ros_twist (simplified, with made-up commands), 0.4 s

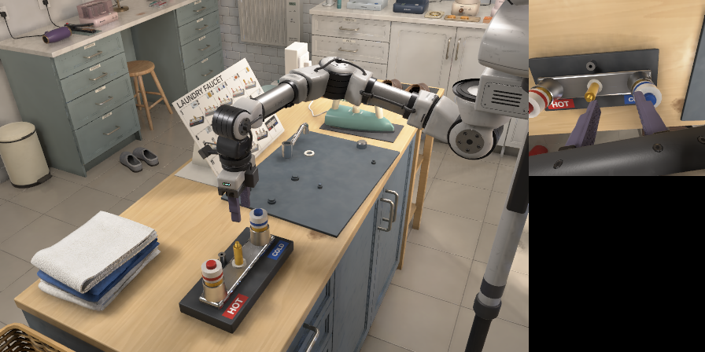R 655 384 172, 0 -1 -100, 20 -98 1, 47. Base. Camera 106 1108 838, 46 -70 -54, -85 -52 -5

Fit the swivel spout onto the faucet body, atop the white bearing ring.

twist: {linear: {x: 0.082, y: -0.252, z: 0.065}, angular: {x: 0.01, y: 0.00, z: 0.71}}
gripper: {position: 0.047}
cmd_vel: {linear: {x: 0.000, y: 0.000}, angular: {z: 0.000}}
